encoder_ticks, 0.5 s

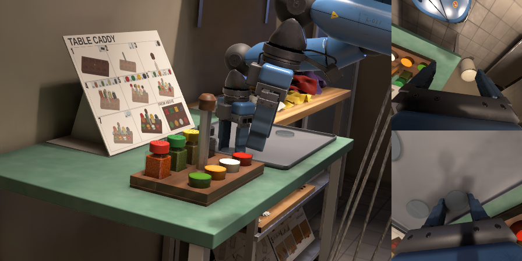R joints 4 2 78 0 -80 -60, 435 -244 17, 0 0 -100, -82 57 0, 53. L joints 6 -33 134 0 -91 0, 267 238 174, 17 3 -98, -12 99 0, 94. Torso joints 830. Base. Camera 46 1284 422, 30 -93 -23, -94 -32 8
2099,2074,2930,2046,1139,1370,53,2122,1667,3576,2044,1015,2054,94,830,0,0,2048

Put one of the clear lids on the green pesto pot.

2099,2068,2960,2046,1114,1370,50,2122,1666,3576,2045,1015,2053,94,830,0,0,2048
